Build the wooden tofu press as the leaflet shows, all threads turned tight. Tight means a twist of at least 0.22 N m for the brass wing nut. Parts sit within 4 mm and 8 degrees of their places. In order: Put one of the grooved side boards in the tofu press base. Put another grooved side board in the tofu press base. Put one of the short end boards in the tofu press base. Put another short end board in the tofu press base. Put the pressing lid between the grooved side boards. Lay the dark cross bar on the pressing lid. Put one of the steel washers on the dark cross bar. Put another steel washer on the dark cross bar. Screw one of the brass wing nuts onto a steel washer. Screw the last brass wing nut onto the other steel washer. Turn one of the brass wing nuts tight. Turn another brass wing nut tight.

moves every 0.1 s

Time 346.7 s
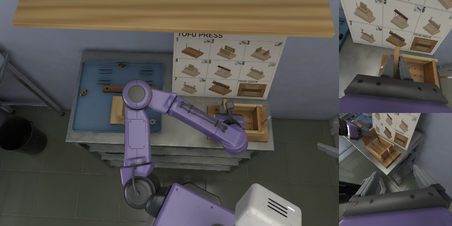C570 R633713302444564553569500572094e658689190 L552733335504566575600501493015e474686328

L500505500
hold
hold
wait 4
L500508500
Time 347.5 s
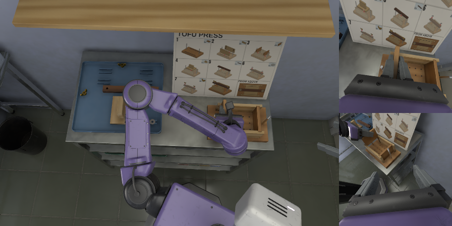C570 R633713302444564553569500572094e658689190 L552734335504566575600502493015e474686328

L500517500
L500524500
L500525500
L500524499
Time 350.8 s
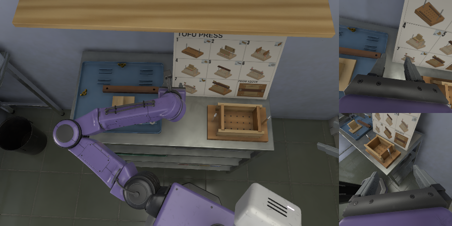C570 R633713303444564553569500572094e658689190 L502728357503571570600500495050e417702298

L437505498497499500500
L437505495497498500500e475523436
L438505492497499501500
L439505489497499501500
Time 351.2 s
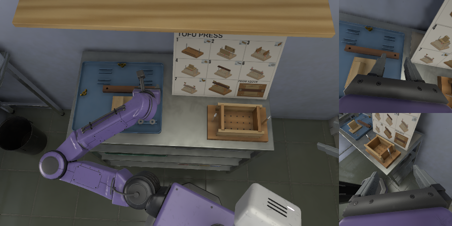C570 R633713302444564553569500572094e658689190 L477730356503574567600500496050e407711275

L441506487498499500500
L444508487498499500500
L448512489498499500500
L454516491498499500500
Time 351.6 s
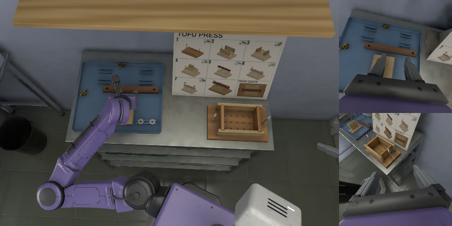C570 R633713302444564553569500572094e658689190 L458732352502576565600500496050e406719254

L468523494498499500500
L483527496
L494521498
hold
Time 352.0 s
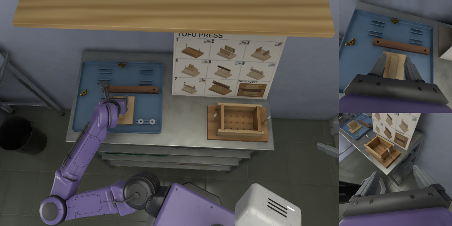C570 R633713302445564553569500572094e658689190 L447741350502577563600500497050e408723244

hold
hold
L500500500
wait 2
L500511500
L500521500
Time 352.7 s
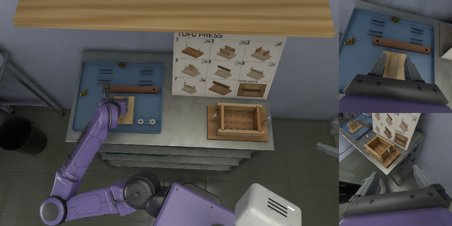C570 R633713302445564553569500572094e658689190 L447743350502577564600500497050e408723244

L500529500
L501529500
L501520500
hold
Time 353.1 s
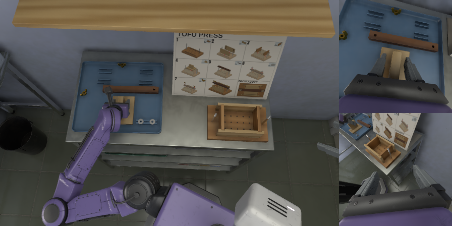C570 R633713302445564553569500572094e658689190 L448752350502577564600500497050e409725241

hold
L500500499
L500500500501500500460
L500500500501500500460
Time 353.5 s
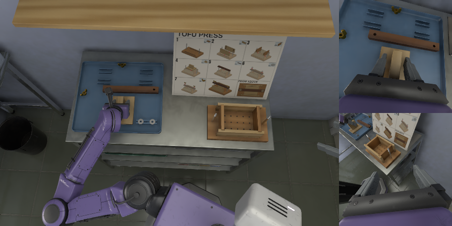C570 R633713302445564553569500572094e658689190 L448753350502577564600500497047e410725241

L500500500500500500468
hold
hold
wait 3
L503485501500501500500
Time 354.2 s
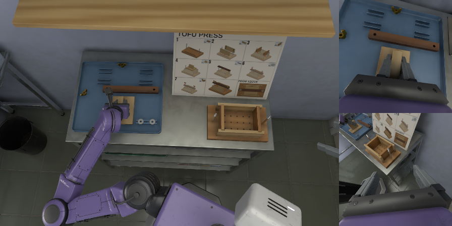C570 R633713302445564553569500572094e658689190 L448753350502577564600500497026e410725241

L509470502500503500500
L526461504500508500500
L542462505500513500500
L556469507500517500500
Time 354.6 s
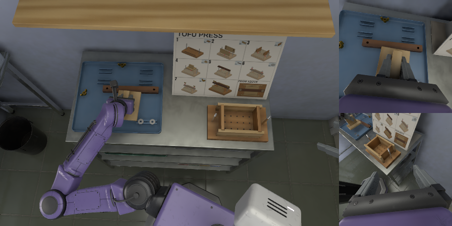C570 R633713302445564553569500572094e658689190 L458740351509577563599500486026e407722249

L562475508500519500500
L564480509501520500500
L565483508501521500500
L566484507500522500500
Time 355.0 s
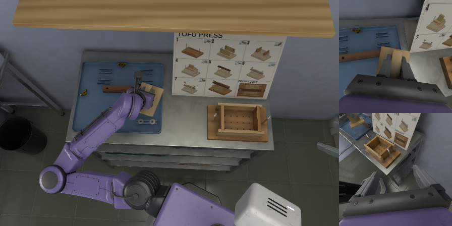C570 R633713303445564553569500572094e658689190 L481733354524577559593501462026e406717268

L566484505500522500500
L566484503500522499500
L565484501500522499500
L565483498500522499500
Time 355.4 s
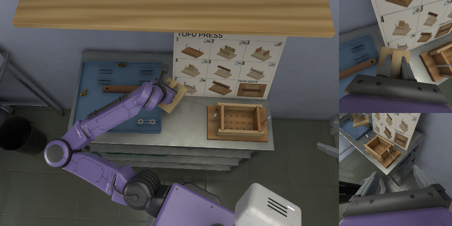C570 R633713303445564553569500572094e658689190 L505727355539578550579500439026e411709287

L565483494500522500500
L564483490501523499500
L563483487501523499500
L560483484500523499500e531477534
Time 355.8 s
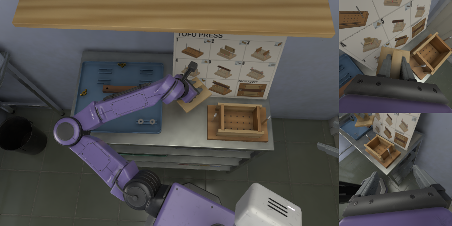C570 R633713303445564553569500572094e658689190 L528721351551577538559500419026e421698302

L559482481500522500500e534478533
L558483478500523499500e535482530
L557483475500523499500
L556483472500523499500
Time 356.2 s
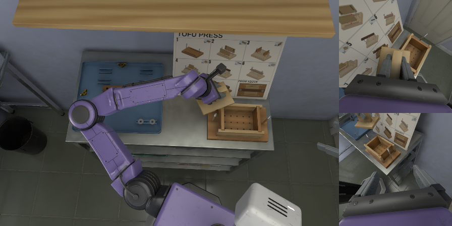C570 R633713303445564553569500572094e658689190 L549716343559578521534500406026e433691314

L554484471500522499500
L553490471500522499500
L551499473500521499500
L544513476500519499500
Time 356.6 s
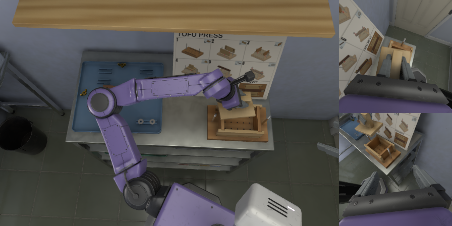C570 R633713302445564553569500572094e658689190 L568713332563578504507500400026e449685321

L535525481500515499500
L522533488500510499500
L511535495
L503525499
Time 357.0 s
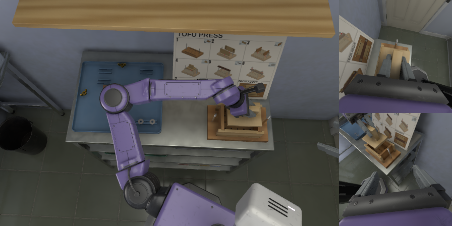C570 R633713302445564553569500572094e658689190 L576724328564577497495500400026e457688325

L500512500
hold
L500500500
hold
hold
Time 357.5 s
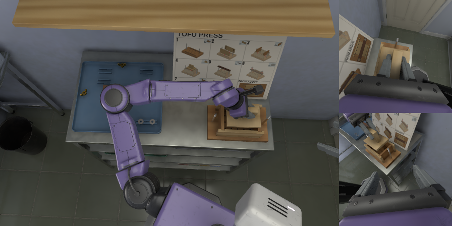C570 R633713302444564553569500572094e658689190 L576726328564577497496500400026e457689326

hold
hold
L500505500500501500500
L500511501
L500515501
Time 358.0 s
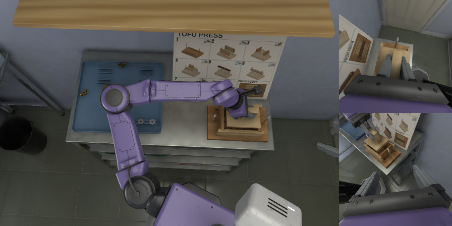C570 R633713302444564553569500572094e658689190 L576727328564577497495500400026e457690326

L499514501
L499511500
L499508500
L500508499500500501500
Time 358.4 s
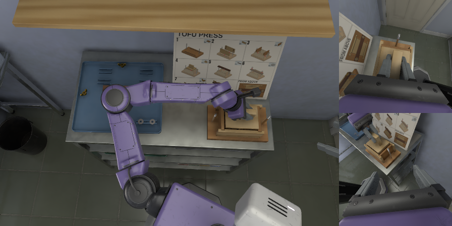C570 R633713302444564553569500572094e658689190 L576732328564577496495500400026e457691326

L500509500
L500507500
hold
hold
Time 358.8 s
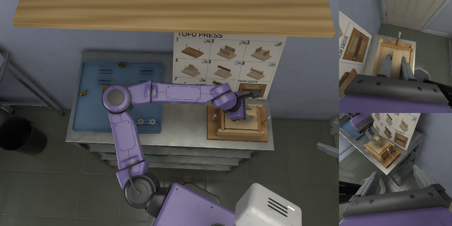C570 R633713303444564553569500572094e658689190 L576735328563578496495500400026e457692326

hold
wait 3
L500508499
L500516499
L499523499
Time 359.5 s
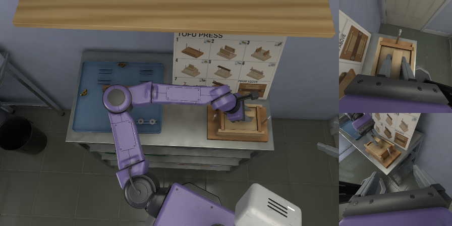C570 R633713302444564553569500572094e658689190 L576739328563578496495500400026e457693327

L499524499
L499524499499500500500
L499523499
L500515499
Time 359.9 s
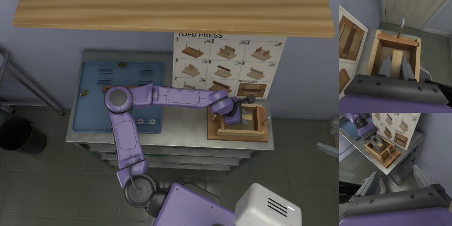C570 R633713302445564553569500572094e658689190 L576747328563577496495499400026e457696327

hold
hold
hold
L499501500499500500514
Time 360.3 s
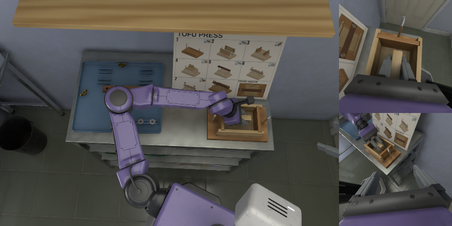C570 R633713302445564553569500572094e658689190 L576748328564577496495500400026e457697327

hold
hold
hold
hold
hold
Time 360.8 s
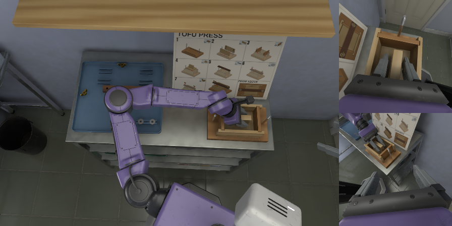C570 R633713302444564553569500572094e658689190 L575748328564577496495499400040e457697327

L500482500
L500463500
L497445501
L491441502
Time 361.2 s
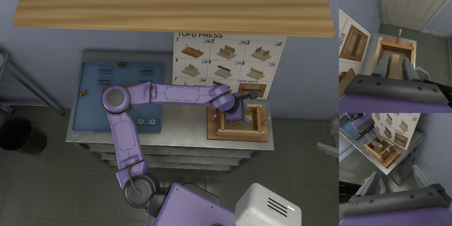C570 R633713302444564553569500572094e658689190 L575735328564577496495499400040e456693326

L474451508
L456467515500500499500
L443487520500500498500
L437501521500500497516
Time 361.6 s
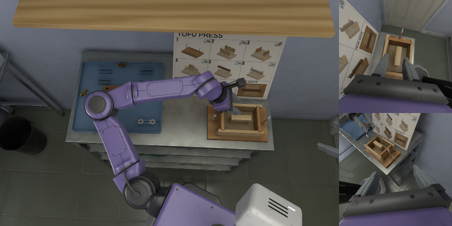C570 R633713302444564553569500572094e658689190 L560724334565576496495499400041e444691321

L437510521
L437514521500500498500
L438515521500500498500
L437516522500500498500
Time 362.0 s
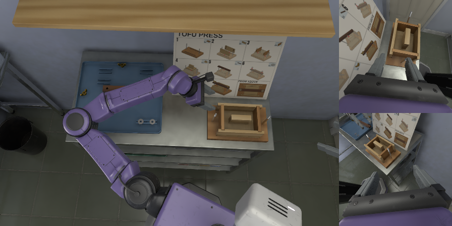C570 R633713302444564553569500572094e658689190 L537728341568574496495500400056e426698309

L437516522500500498500
L437516522500499498500
L437516521
L437516521500499499500
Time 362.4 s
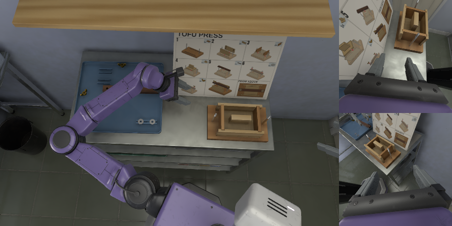C570 R633713302444564553569500572094e658689190 L515733349570572497496500400056e416704296

L437516521500500498500
L436516522500500498500
L436516522500500498500e490504480
L437516522e494501486
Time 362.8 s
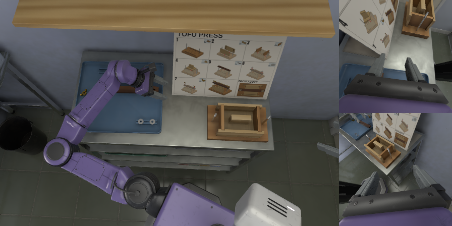C570 R633713302444564553569500572094e658689190 L492738357572569497496500400056e411708287

L438516521500500499500e496500490
L439516521500499498500e498501495
L442518520e500501500
L446519518500499499500e501500503
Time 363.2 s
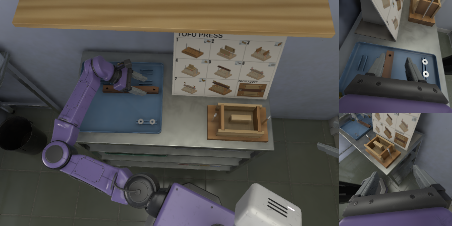C570 R633713302445564553569500572094e658689190 L470744364574567498497500400056e410708284

L454522515500500499500e502498506
L464525512500500499500
L478519507
hold
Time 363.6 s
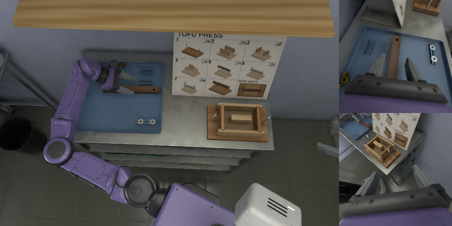C570 R633713303445564553569500572094e658689190 L458751368575566498497500400056e411707286

L498502501
hold
hold
hold
hold
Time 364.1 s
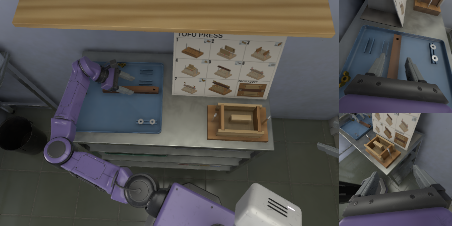C570 R633713302445564553569500572094e658689190 L458752369575567498497500400056e411707286

L501507500
L501514500
L501519500
L500518500
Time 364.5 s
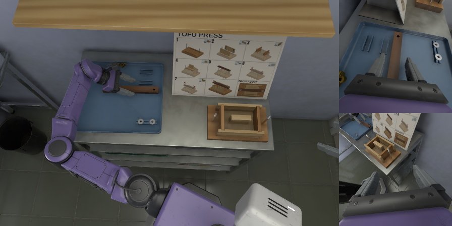C570 R633713302445564553569500572094e658689190 L459755369575567498497500400056e411707287

L500512500
L500506500
hold
hold
hold
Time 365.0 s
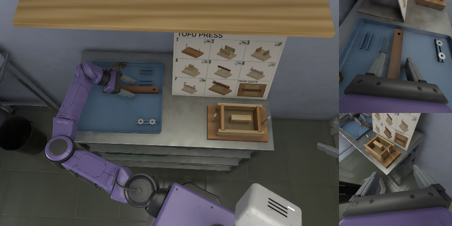C570 R633713302445564553569500572094e658689190 L459759369575567498497500400056e411708287

L500500500499499500460
L500500499499499500460
L500500499500500500460
L500500500500500500490
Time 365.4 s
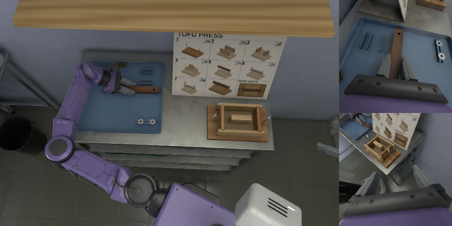C570 R633713302445564553569500572094e658689190 L459759368575567498497500400029e411708287

L500500500500500500490
L500500500500500500490
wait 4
L503485499
L508471496
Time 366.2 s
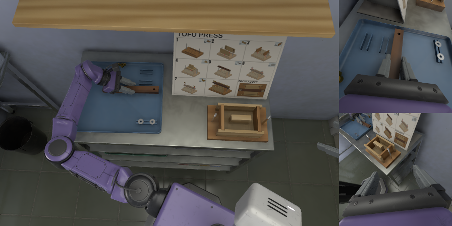C570 R633713303445564553569500572094e658689190 L459758368575566498497500400029e411708287

L522463489
L536466480
L548473475
L553478474500501500500
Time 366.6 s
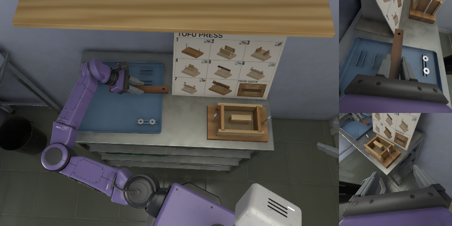C570 R633713302444564553569500572094e658689190 L472745362574567498497500400029e409708282

L556482475
L556483476
L557484478
L558484479
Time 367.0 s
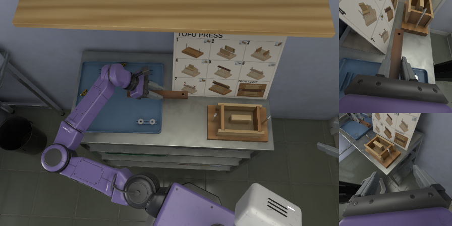C570 R633713302445564553569500572094e658689190 L493739353574567498497500400029e409709282

L558484480
L558484481500501499500
L558484481
L559484482
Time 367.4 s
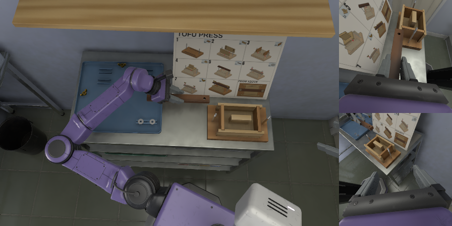C570 R633713302445564553569500572094e658689190 L513733346574567497496500400029e412707289

L559484482
L559483482
L559484482e525486537
L559484483e529486537
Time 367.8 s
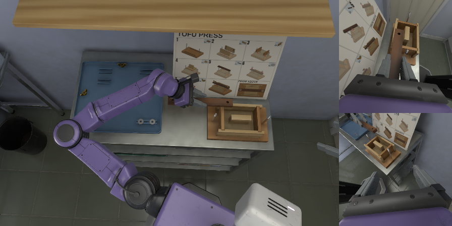C570 R633713302445564553569500572094e658689190 L535727340574567497496500400029e419702301

L559484483500501499500
L559484483
L558485483
L557488484
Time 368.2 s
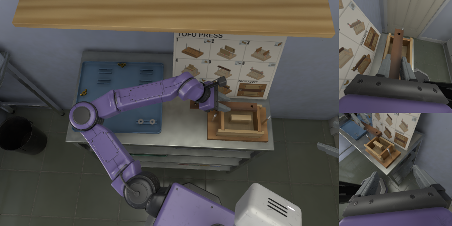C570 R633713303445564553569500572094e658689190 L556722333575567496495500400029e432696314

L554492485
L550499486
L537511490500500500500
L523520494
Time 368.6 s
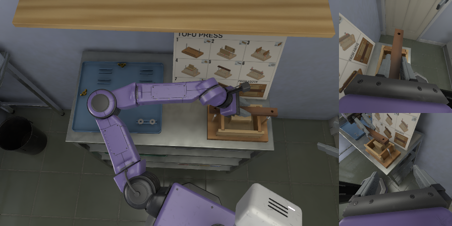C570 R633713302445564553569500572094e658689190 L572723328574567496495500400029e446691322

L510518498
L503510499
hold
L500500500
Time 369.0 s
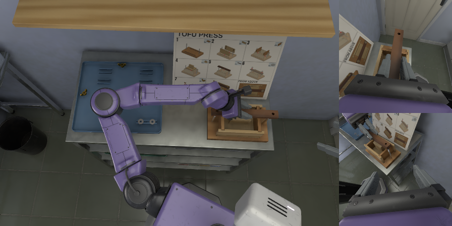C570 R633713303445564553569500572094e658689190 L573726328575567496495500400029e449692323

hold
hold
hold
hold
L500504500
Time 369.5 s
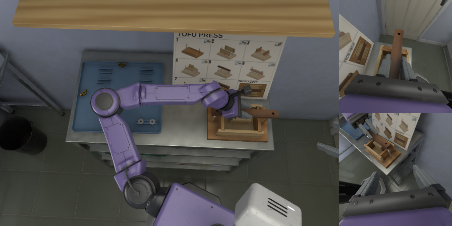C570 R633713302444564553569500572094e658689190 L573726328574567496495500400029e449692323

L501508501500500499500
L501510501
L500510501
L500510500
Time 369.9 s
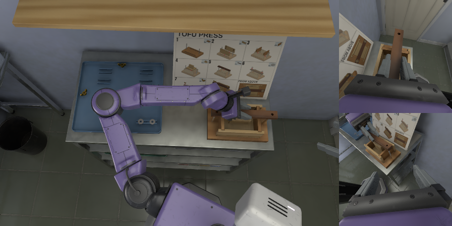C570 R633713303444564553569500572094e658689190 L574730328575566496495500400029e449693324

L499510499
L500508500
hold
hold
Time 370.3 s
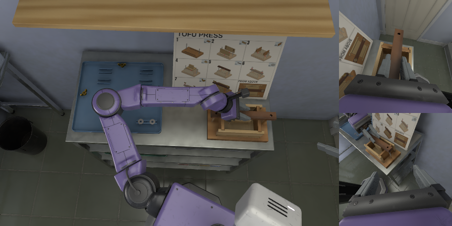C570 R633713303444564553569500572094e658689190 L574733328575566496495500400029e449694324

L500499500501500500500
hold
hold
hold
L499508500
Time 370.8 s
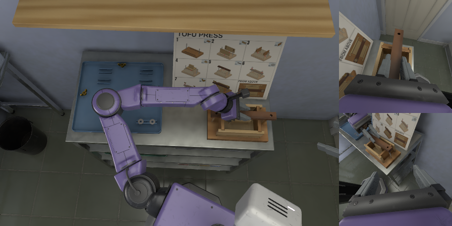C570 R633713302444564553569500572094e658689190 L574732328575566497495501400029e449694324

L499515499
L499515499
hold
L500502500
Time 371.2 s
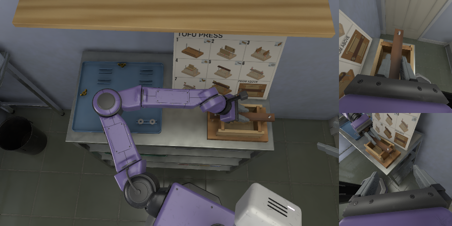C570 R633713303445564553569500572094e658689190 L573737328575566497495501400029e449695324

hold
hold
L500501500499500500515
hold
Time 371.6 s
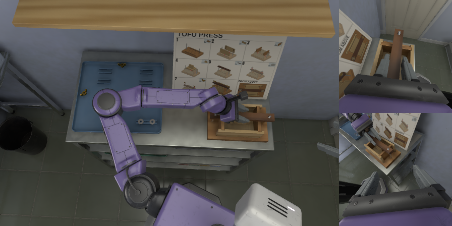C570 R633713302445564553569500572094e658689190 L573737328575566496495500400044e449695324

hold
hold
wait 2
L499484500
L496470500
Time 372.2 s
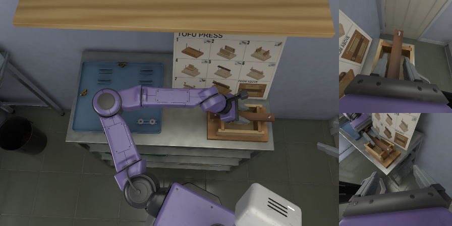C570 R633713303444564553569500572094e658689190 L573736328575566496495500400044e449695324

L480463500
L462471500
L446485501500500501500
L439498501500500501503
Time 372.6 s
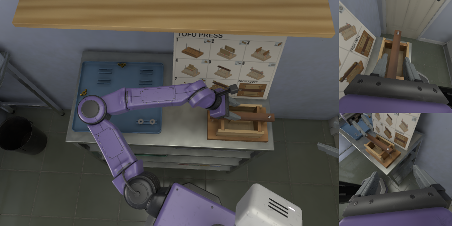C570 R633713302444564553569500572094e658689190 L560725329575566497495500400044e438694318

L436508501
L437514500500501501500
L437516500500501502500
L437517500
